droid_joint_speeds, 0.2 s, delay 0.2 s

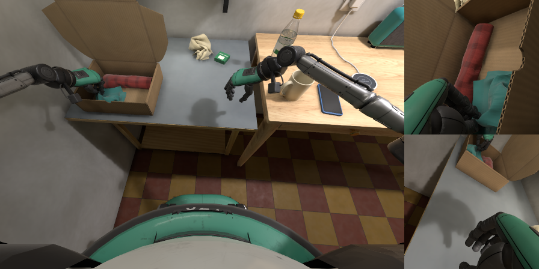R joints 56 46 -59 91 85 -58 -39, 523 -131 80, 1 1 -100, 34 94 1, 24, tips 15 27 124, 21 67 125, 4 66 125, -13 67 122, -28 69 110. L joints 67 66 -82 72 98 -28 -49, 592 440 39, 20 24 -95, -78 63 0, 0, tips 13 -39 125, 22 -50 126, 4 -51 126, -13 -47 121, -28 -49 109. Torso joints 232. Base. Head 0 55. Camera 129 0 543, 45 0 -89, 0 -100 0

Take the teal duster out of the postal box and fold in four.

[0.00, 0.00, 0.00, 0.00, 0.00, 0.00, 0.00, 0.74, 0.000, 0.000, 0.000, 0.000, 0.000, 0.000, 0.000, 0.000, 0.000, 0.000, 0.000, 0.000, 0.000, 0.000, 0.000, 0.06, 0.08, 0.01, 0.12, -0.07, -0.09, 0.16, 1.00, 0.000, 0.000, 0.000, 0.000, 0.000, 0.000, 0.000, 0.000, 0.000, 0.000, 0.000, 0.000, 0.000, 0.000, 0.000, 0.000, 0.000, 0.000, 0.00, 0.00, 0.00]
